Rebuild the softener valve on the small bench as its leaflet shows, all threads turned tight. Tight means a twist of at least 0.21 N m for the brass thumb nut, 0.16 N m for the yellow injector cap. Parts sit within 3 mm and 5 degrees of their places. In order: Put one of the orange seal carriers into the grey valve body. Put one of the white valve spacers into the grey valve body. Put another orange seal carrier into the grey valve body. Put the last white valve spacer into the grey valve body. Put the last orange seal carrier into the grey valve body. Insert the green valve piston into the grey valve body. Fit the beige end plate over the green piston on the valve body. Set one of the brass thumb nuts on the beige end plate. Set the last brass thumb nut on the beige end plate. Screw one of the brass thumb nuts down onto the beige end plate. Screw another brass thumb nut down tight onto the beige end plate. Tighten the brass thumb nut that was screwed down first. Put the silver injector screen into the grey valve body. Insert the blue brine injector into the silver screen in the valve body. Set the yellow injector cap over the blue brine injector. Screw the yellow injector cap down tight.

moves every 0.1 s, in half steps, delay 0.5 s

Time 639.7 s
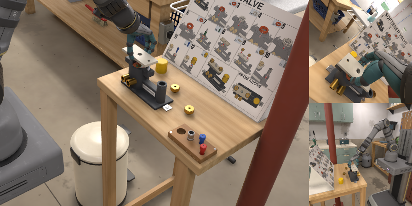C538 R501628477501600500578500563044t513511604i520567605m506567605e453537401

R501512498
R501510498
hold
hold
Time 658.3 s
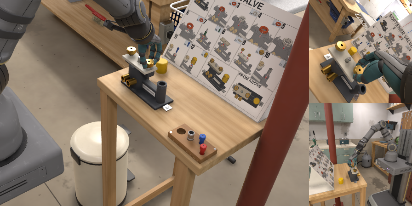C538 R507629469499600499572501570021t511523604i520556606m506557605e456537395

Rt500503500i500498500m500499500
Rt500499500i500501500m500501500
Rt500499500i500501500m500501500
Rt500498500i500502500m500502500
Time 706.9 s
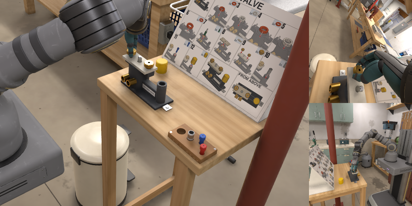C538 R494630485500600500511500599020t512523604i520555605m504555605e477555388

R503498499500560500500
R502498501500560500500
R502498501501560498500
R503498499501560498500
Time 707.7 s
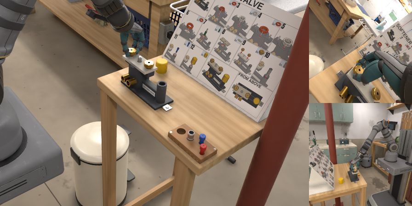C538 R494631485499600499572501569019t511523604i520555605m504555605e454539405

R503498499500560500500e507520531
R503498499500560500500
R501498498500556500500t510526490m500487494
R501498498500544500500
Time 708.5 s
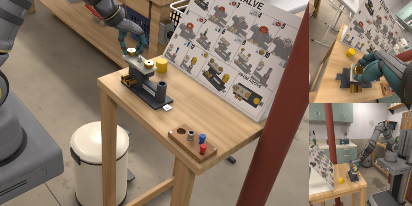C538 R494630486500600500599500511019t508523604i521554605m504555605e453542415

Rt514527489i497487495
hold
hold
hold
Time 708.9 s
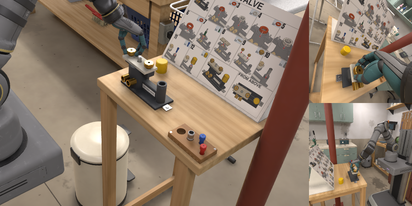C538 R494630486500600500599500488019t508523604i521554605m505556605e453545419

R502500501500500500500
hold
hold
Rt512527489i496485495m499490496
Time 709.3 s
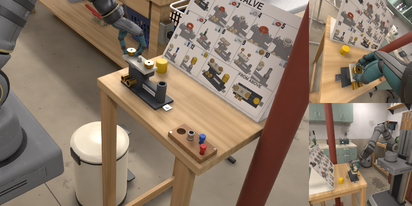C538 R494630485500600499599500490019t511523604i521555605m505554605e453545418

Rt511523491i497487496m499492496
Rt505510498i499495499m500497499
R500498504502498501500t499500500i501500500m501501500
R501498507t500499500i501501500m501502500
Rt501499500i500502500m500502500
Rt501498500i500502500m500502500
Rt502496500i500504500m500504500
Rt502492500i500507500m500509500
Rt502494500i499506500m500509500
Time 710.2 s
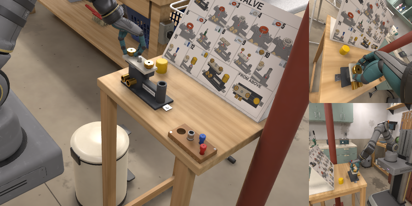C538 R494630485500600499599500490022t510521604i521556605m505554605e453545418

Rt501497500m500505500
hold
Rt500501500
hold
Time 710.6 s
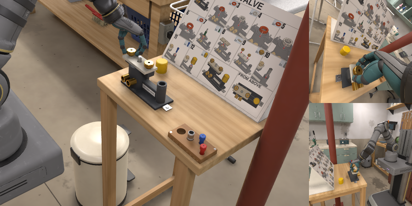C538 R494630486500600500600500490029t511518604i521560605m505558605e453545419

hold
R501498498500498500500
R501498498500468500500
R501500498500430500500
R501500498500398500500
R501500498500384500500
R501500498499380502500
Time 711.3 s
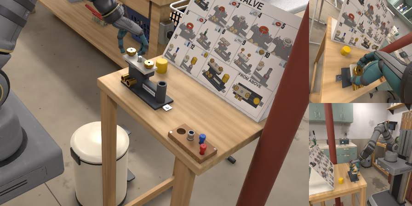C538 R494630486500600500600500490039t513514604i520564605m505565605e453545418

R499500497499380502500e545500432
R503496499502410501500
R504490500503450499500
R504484502
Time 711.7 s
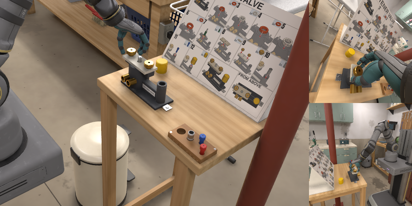C538 R494630486500600500598500522039t513514604i520564605m505565605e452541413

R500480500
R505480493500494500500
R512482488499488502500
R517486479499478502500
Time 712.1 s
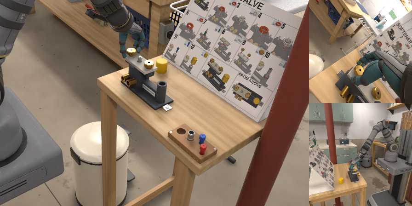C538 R494630485500600499560501580039t513514604i520565605m505565605e458540401

R524488473499468502500
R529492467502458501500
R533494462502454501500
R537496459502452501500
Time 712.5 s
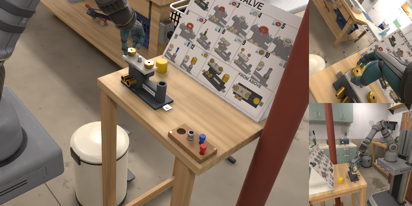C538 R494627485501600500555500583039t513514604i520565605m505565605e459540398

R537498457500452500500
R537504459500450500500
R532508464499452502500
R525512471499454502500
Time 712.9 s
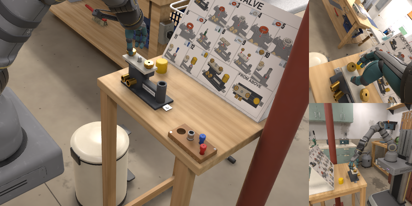C538 R498626481500600499538501592039t513514604i520565605m505565605e469546387

R520516478499458502500
R512516486500468500500
R508518492e515534495
R501514498
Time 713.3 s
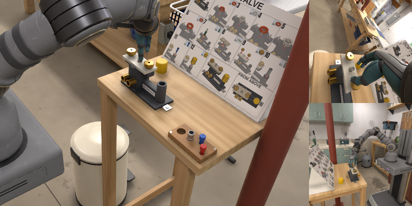C538 R504625474500600500511500599039t513514604i520565605m505565605e479559376

R500512500
R500508500
hold
hold
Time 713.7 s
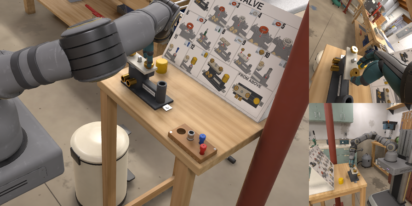C538 R508628470499600500488500599039t513514604i520565605m505565605e484568373

hold
R499500497
hold
R500500496
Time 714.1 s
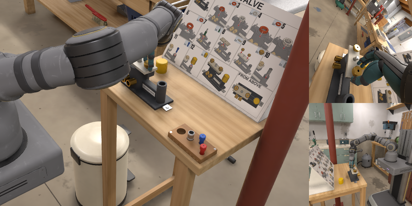C538 R508630470499600500487500599039t513514604i520565605m505565605e484569373

hold
hold
hold
Rt500503500i500497500m500498500
Rt500505500i500495500m500496500
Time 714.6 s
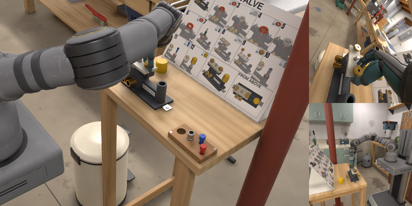C538 R507630469500600500487500599039t513514604i520565605m505565605e484569373

Rt500505500i500495500m500496500
Rt500504500i500495500m500496500
Rt500504500i500495500m500496500
Rt500504500i500495500m500496500
Rt500504500i500494500m500496500
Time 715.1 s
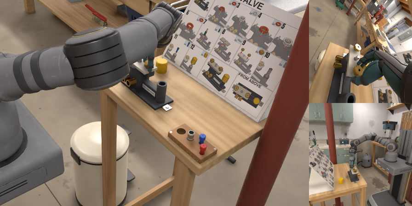C538 R507630469500600500487500599034t513516604i520562605m505563605e484569373

Rt500499500i500499500m500496501
Rt500501499i499498499m500501500
R500500500t501511497i499493498m500497498
Rt502521494i498489497m500492497
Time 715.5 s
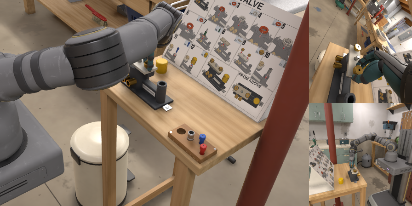C538 R507630469499600500487500599025t513520605i520557606m505558605e484569373

Rt502524492i498487496m500490496
Ri498487496
Rt502524492m500490496
Ri498487496
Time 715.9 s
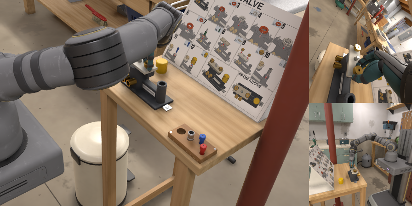C538 R507630469499600500487500599023t513521604i520556606m505557605e484569373

Rt501520493i498488496m500492497
R500500500500504500500t501519494i498489497m500493498
R500500500500520500500
R500500500500538500500
R500500500500552500500
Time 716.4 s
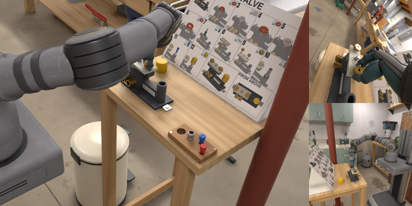C538 R507630469499600500487500599020t513523604i521555605m505556605e484569373

R502498501500558500500
R502500501500558500500
R502500501500558500500t505519495m499492497
R500500500500560500500
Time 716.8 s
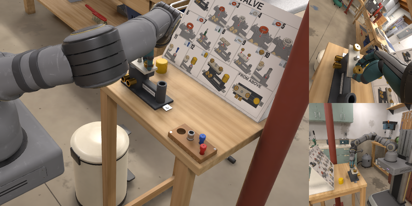C538 R507630469499600500496500600020t512523604i521554606m506556605e483566373

R500500500500560500500
R500500500500560500500
R502500501500560500500t505521492i497489496m500491496e421448580
R502498501500560500500t506524491i497487496m500490496
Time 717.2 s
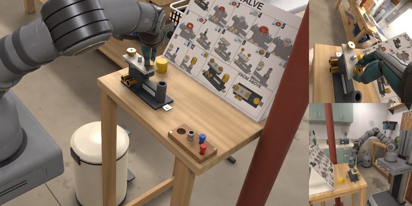C538 R507630469499600500530500596020t511522604i521554606m506556605e474552377

R502498501500560500500t506526490i497486495m500489496
R502498501501560498500m500489495
R502496501501560498500t507526490
R503496499501560498500
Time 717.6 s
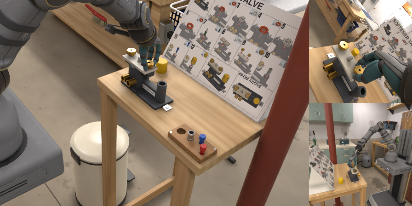C538 R507631469499600500557501582020t511523605i521554606m505556605e464542387

R503498499500558500500
R503498499500548500500
R503498499500536500500e505506513
R503498499500526500500
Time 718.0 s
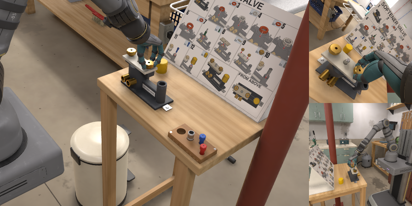C538 R507631469499600500584501554020t510523604i521554606m506556605e452536401

R503498499500522500500t510526490m499487495
R501498498500520500500
R501498498500520500500
R502498496500520500500t511526489
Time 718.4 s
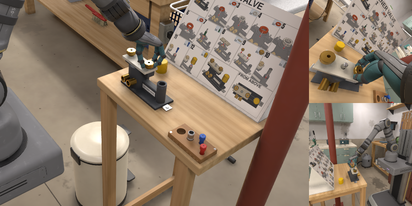C538 R507631469499600500596500528019t509523604i521553605m506557605e450537405

R502498496500520500500
R502498496500522500500
R501498498500522500500t512526489
R502498496500522500500
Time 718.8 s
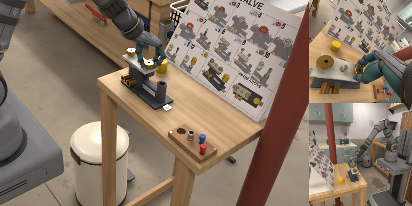C538 R507630469500600500599500516019t509523604i521553605m506557605e451538406

R502498496500520500500
R502498496500520500500
R502498496500522500500
R502498496499522502500
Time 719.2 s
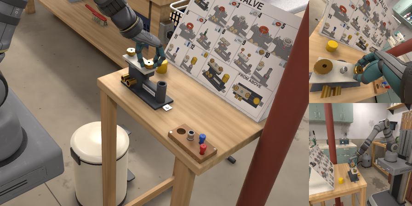C538 R507630469500600501600500505019t510523604i521553605m506557605e452539408

R500498494499522502500t501520492i497488495m498485493
R499498491499520502500t492514494i498490496m499489495
R499498497500500500500t491509497i498489496m499488495
R497498497
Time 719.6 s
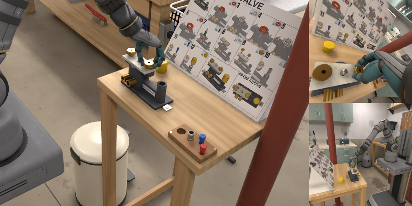C538 R507630470500600501600500495018t517525604i521553605m506557605e452539409

Rm500488496
Rt493507497i498489496
Rt493508497m500488495
Ri498488496m499487495
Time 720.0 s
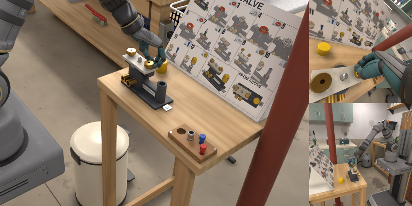C538 R508630470500600501599500484000t524542597i520548604m505554604e453541412

R499498497500500500500t493509496
Rt493510495m500487494
Rt493511495i497489496m500487494
Rm500487494
Ri497489495
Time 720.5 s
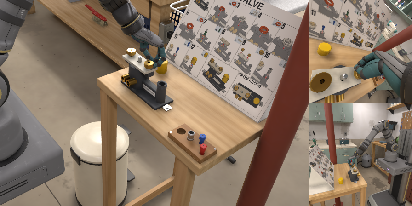C538 R509630471500600501599500487000t524542599i520546604m505553605e453541411

Rt494508496i498491496m500490495
R491500496t493494502i500502499m500499498
R489500495499498502500t491477504i501513501m500510500
Rt490471504i501517501m500514500
Rt489469505i500516501m500513501
Rt488466505i500509500m500506501
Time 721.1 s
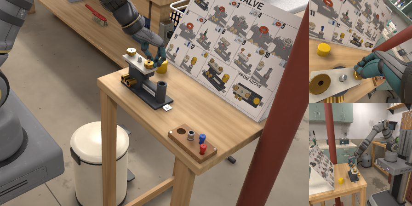C538 R509630470501600501599500487000t523542600i519546605m505551605e453541411

Rt486464504m500502500
Rt484461503i500500499
R485508494t482460501
Rt490486499
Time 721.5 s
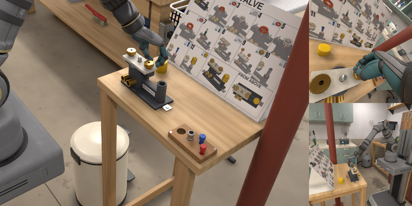C538 R509630471500600501599500487012t523536599i520559606m506561605e453541411

Rt501509501m500499500
Rt506516502
Rt506514501
hold
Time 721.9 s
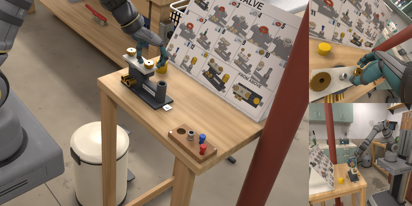C538 R508630470500600501599500487047t512506604i520565605m506565605e453540411

hold
hold
hold
hold
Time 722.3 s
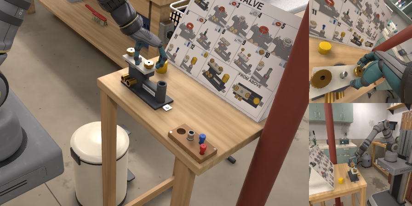C538 R508630470500600501599500487041t512511605i520564605m506564605e453540411

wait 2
R503498499500478500500
R503498499500440500500
R501498498500402500500
R499500497500384500500
R499502497499380502500
R500504500499384502500e560512419
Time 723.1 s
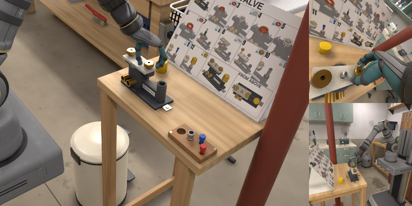C538 R508630470500600501599500488038t513514604i520564605m506564605e453540411

R502504501502386501500
R504500502504384502500
R504494500504380502500
R504492500504378502500t499499500i501501501
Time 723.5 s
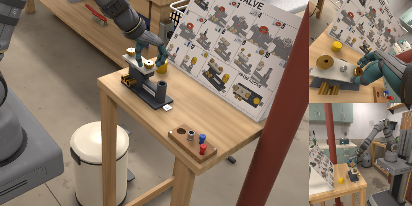C538 R508630470499600500595501532038t513514604i520564605m506564605e451537404

R503494499504388502500t498507499i501495500m500497499
R499496497503422503500t500515497i501489499m500493498
Rt499500500i500498500m500501500
Rt500496501
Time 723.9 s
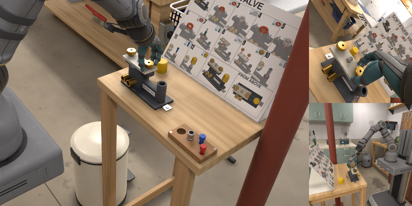C538 R507631470499600498553502585039t514513605i519565605m506564605e465542389

Rt500494501
R500500500500500500500t500497500
Rt500499500
R498500495
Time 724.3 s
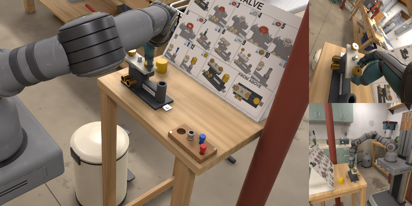C538 R508630470499600499490501599030t513519604i520562605m506560604e484568374

R498498495501500498500
R498498495
hold
hold
Rt500502500i500499500m500499500
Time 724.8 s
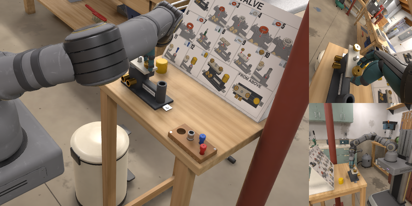C538 R508630470499600500487500599039t513513605i520565606m506564605e484568374

R500500500t500506500i500495500m500496500
hold
Rt500505500i500494500m500496500
Rt500505500i500494500m500496500
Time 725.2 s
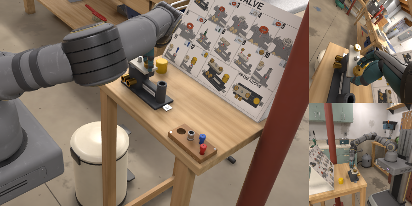C538 R507630469500600500487500599038t513514605i520564606m506564605e484568373

Rt500504500i500494500m500496500
Rt500500499i500494500m500496501
Ri500499499m500496500
Rt500502500i500497499m500499500
Rt501513498i499492498m500496498
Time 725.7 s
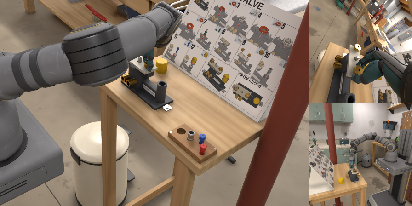C538 R507630469500600500487500599028t513519605i520559606m506560605e484568373

Rt502523493i499487496m499491496
Rt503528490i498484495m499488495
hold
Rt502525491
Rt501519494i498488497m500491497
Rt501522492i497487496m500490496
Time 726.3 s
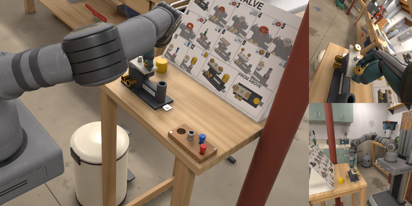C538 R507630469500600500487500599023t513521605i520555606m506556605e484568373

Rt501523492
R502500501500514500500t501522492e494490498
R502500501500532500500t502525491i498486495m500489495
R503500499500550500500t502526490i498485494m500488495
R503498499500558500500
R503500499500560500500t504527490i497486495
R503500499500560500500
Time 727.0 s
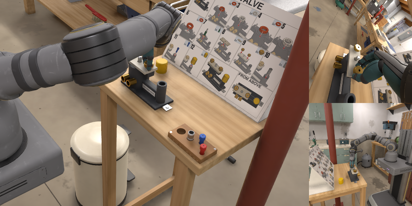C538 R507630469500600500487500599020t513522604i520554606m505555605e484568373

R503500499500560500500
R503500499500560500500
R503500499500560500500t507527490
R503498497500560500500
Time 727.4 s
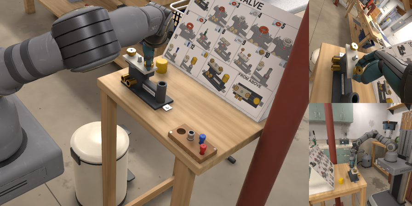C538 R507630469500600500514500599020t511522604i521553605m506556605e477556375

R503498497500552500500t509527490
R503496497500538500500
R503498497500528500500t511526490m498486494
R503498497498522499500
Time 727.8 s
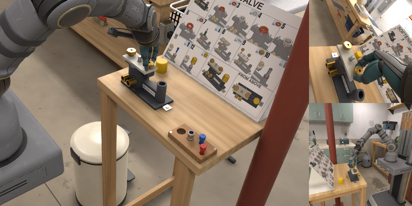C538 R507630469499600500547500588020t509522604i521553605m507556605e465543387

R503498497498522499500
R503498497498522499500
R503498497500522500500
R501500498500500500500t511527490i497486495
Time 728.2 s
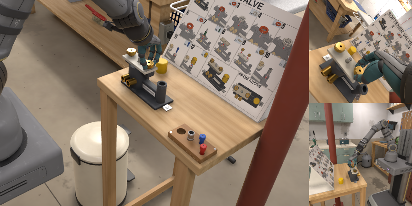C538 R507630469499600500569500572019t508523604i521552605m506556605e455537396

hold
hold
hold
hold
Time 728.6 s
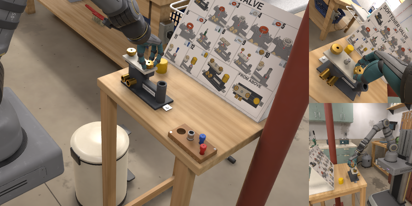C538 R507630469500600500578500563019t510523604i521553605m505556605e452536400

Rt509524491m500490496
Rt509521492i497488496
Rt507513498i497500501m500486490
Rt503493502i496517502m499480477
